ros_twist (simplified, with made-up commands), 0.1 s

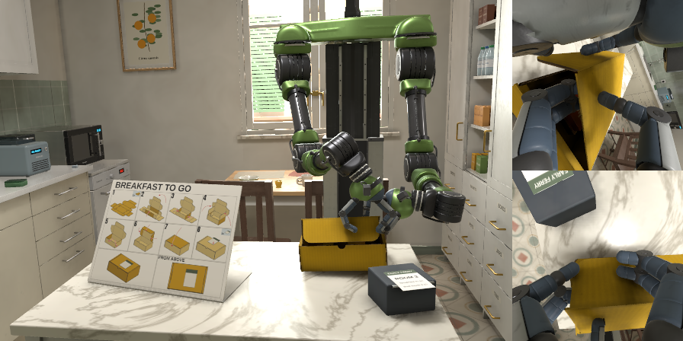R 648 52 988, 25 0 -97, 9 -100 2, 47, tips 0 -32 129, 12 32 130, -12 32 131. L 575 44 999, 28 -87 -41, -50 -49 71, 4, tips 0 9 126, 12 -13 132, -12 -11 130. Base. Camera 1839 40 1381, -96 -23 -18, -22 97 -4

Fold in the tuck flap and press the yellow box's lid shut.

right_twist: {linear: {x: -0.027, y: -0.006, z: -0.030}, angular: {x: -0.01, y: 0.66, z: 0.00}}
right_gripper: {position: 0.048}
right_thumb: {thumb_x: 0.000, thumb_y: 0.000, thumb_z: 0.000}
right_index: {index_x: 0.000, index_y: 0.000, index_z: 0.000}
right_middle: {middle_x: 0.000, middle_y: 0.000, middle_z: 0.000}
left_twist: {linear: {x: 0.014, y: -0.002, z: -0.017}, angular: {x: 0.02, y: 0.17, z: -0.05}}
left_gripper: {position: 0.000}
left_thumb: {thumb_x: 0.000, thumb_y: 0.000, thumb_z: 0.000}
left_index: {index_x: 0.000, index_y: 0.000, index_z: 0.000}
left_middle: {middle_x: 0.000, middle_y: 0.000, middle_z: 0.000}
cmd_vel: {linear: {x: 0.000, y: 0.000}, angular: {z: 0.00}}
